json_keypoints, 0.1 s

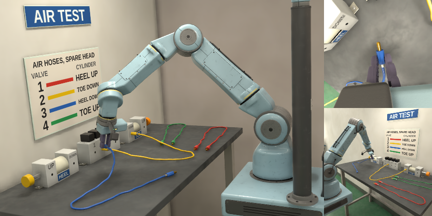R 623 191 931, 31 -9 -94, -44 -90 -6, 13. Base. Camera -247 1396 1346, 45 -87 -20, -89 -45 -7
{"arm": {"points": [585.5, 202.0, 1044.7, 630.5, 205.8, 932.3, 616.0, 175.8, 930.5]}, "base": [0.0, 0.0, 0.000]}

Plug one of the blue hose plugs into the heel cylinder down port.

{"arm": {"points": [608.2, 208.7, 1042.1, 650.8, 215.0, 929.6, 645.0, 195.5, 928.2]}, "base": [0.1, -0.2, 0.000]}
